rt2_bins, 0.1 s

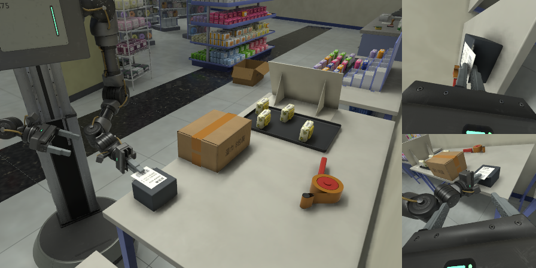R 318 8 953, 45 81 -38, 87 -49 0, 99. L 487 193 855, 94 27 -21, -20 -6 -98, 9. Base. Camera 1303 -99 1494, -71 49 -49, 57 82 0

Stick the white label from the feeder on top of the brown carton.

0 128 128 128 128 128 128 26 128 128 129 128 128 128 255 128 128 128
